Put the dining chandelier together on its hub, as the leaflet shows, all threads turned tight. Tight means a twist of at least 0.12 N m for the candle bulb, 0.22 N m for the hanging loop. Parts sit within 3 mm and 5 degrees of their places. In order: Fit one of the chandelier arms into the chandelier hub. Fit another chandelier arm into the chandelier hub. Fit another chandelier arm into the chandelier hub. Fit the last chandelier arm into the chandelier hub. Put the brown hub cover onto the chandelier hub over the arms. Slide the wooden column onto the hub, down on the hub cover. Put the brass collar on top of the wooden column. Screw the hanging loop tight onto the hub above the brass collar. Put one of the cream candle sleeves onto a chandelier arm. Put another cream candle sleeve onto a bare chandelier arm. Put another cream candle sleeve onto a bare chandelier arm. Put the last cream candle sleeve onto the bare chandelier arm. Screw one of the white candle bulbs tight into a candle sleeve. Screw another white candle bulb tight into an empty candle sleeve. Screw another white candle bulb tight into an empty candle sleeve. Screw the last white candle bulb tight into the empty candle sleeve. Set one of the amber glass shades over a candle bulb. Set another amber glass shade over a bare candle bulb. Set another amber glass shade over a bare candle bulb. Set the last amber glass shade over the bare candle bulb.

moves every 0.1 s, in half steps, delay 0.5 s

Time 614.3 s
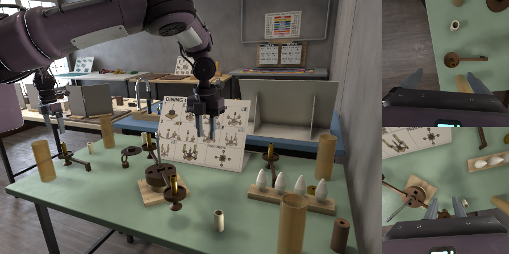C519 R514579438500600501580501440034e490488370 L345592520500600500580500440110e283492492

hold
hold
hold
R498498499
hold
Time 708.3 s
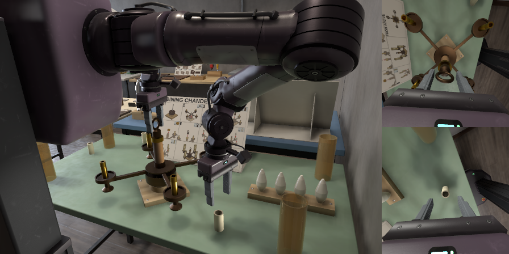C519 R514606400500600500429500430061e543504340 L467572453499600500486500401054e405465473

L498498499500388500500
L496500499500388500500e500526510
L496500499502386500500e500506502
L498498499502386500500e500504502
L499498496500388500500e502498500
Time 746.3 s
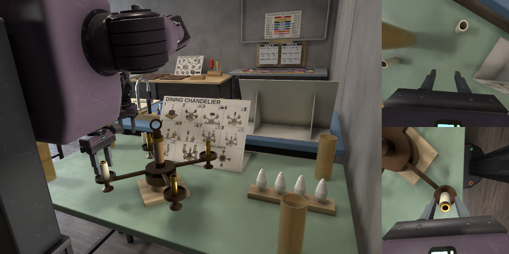C519 R423597438502600501461501408046e487496449 L421607545501600508599500486046e373500492

R501388498e523444478 L528508563534528486500e491540498
R504390499e523454478 L526512553529526485500e491546496
R519400512500504500500e537446468 L517518537522520488500
R542414529500506500500e553424448 L512522524516514490500
R567442545498508500500e562420433 L509518510509508494500
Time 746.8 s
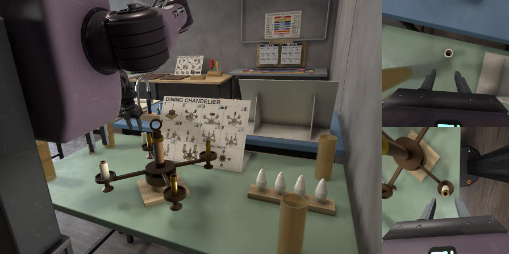C519 R423572438502600501461502408046e491480445 L428608563516592536591500460046e372504492

R582472556498510500500e559432430
R587496561500512500500e548448435 L503496497502502500500
R590510562500512500500e542474453 L499498496
R589520559500512500500e543504473
R590528556502512500500e544518485
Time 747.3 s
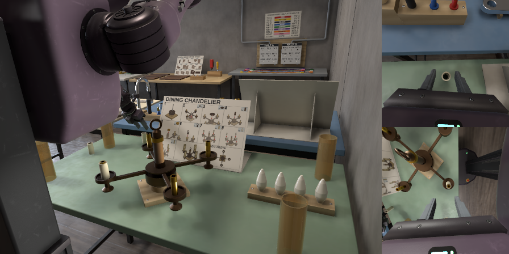C519 R432548444502600501457501410046e502462434 L432614573531582548584500445046e371513491

R593534551502512500500e540524488
R596534546500512500500e538524488
R596534538500512500500e536526489
R596536532502512500500e540532488
R599540519502514500500e543538483
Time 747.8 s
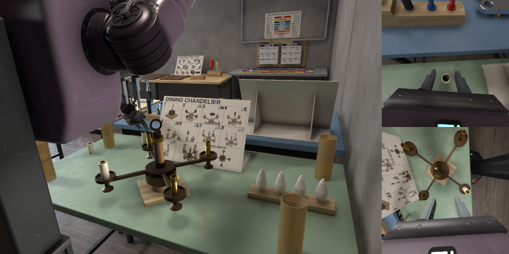C519 R454550460501600500448500415046e515457422 L432614573532582548583500445046e371513491

R601540508502514500500
R601542492500512500500
R597542476500512500500
R590542457502512500500
R582542441501512498500e551542440
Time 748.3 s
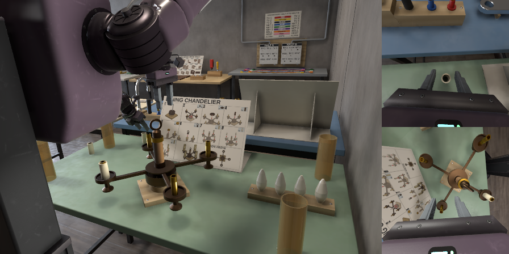C519 R480560471501600500439500421046e527465417 L432614573532582548583500445046e370513491

R575540428500512498500
R567538422500512500500
R559534415500512500500e538548412
R556532410500512500500e532554404
R551532405500512500500
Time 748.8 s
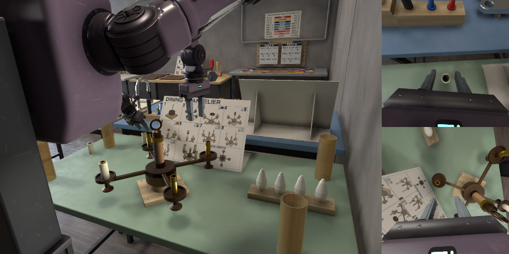C519 R508573464500600500429501430046e541474403 L432614573532582548583500445046e370513491

R544530403500512500500e509560395
R540532404500512500500e499570389
R538534402500512500500e485566390
R538538402500512500500e474554395
R535544407500512500500e467534407 Le508504498
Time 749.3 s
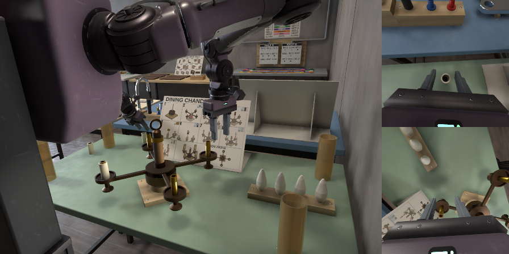C519 R524582443500600500422500437046e550488376 L432614573532582548583500445046e371513491

R529550417498510499500e471514431
R525556428498508499500e477500448
R515552453500506498500e486502475
R506544476e500500498
R502528491
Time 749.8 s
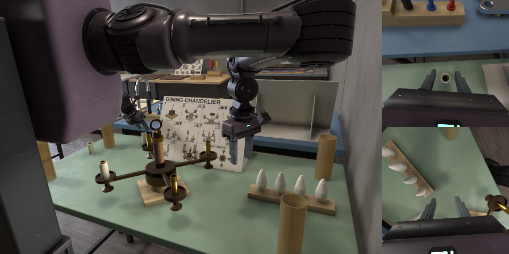C519 R535592417499600501415500447046e545504345 L433613573532582548583500445046e371513491

hold
R498500499
hold
hold
hold
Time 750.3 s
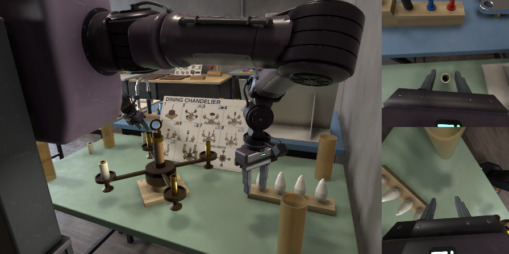C519 R540606404500600500413500451046e541505337 L432614573532582548583500445046e371514491

R496498501
R495498503
hold
hold
L499512496500498500500
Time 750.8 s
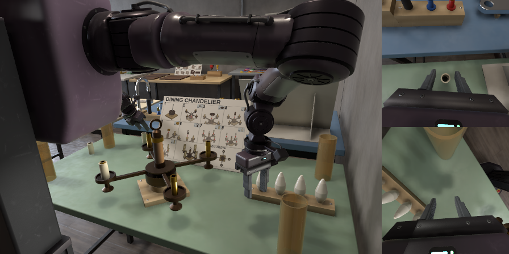C519 R540607404500600500413500451046e541505337 L432614573532582548583500445046e371514491

L499528494
R498498499 L499540494
L498540499
L500536498
L498526499
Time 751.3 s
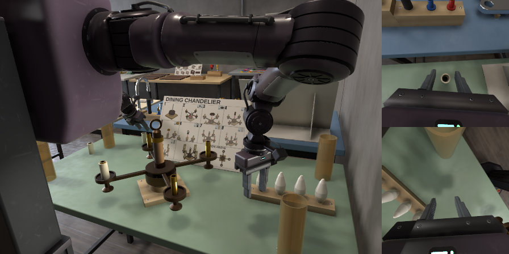C519 R540607405500600500413500451046e542505338 L433614573532582548583500445046e371514490

L497512497
hold
hold
hold
L498498499500500500472
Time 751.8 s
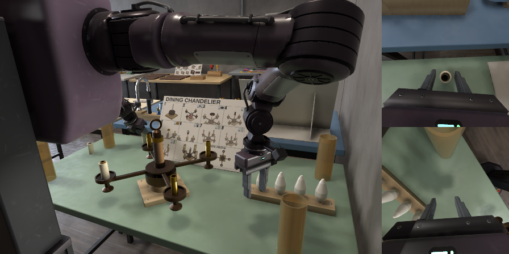C519 R540607405500600500413500451046e541505338 L433624573531582548584500445046e376523488

hold
hold
hold
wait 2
L498490499
L498478499
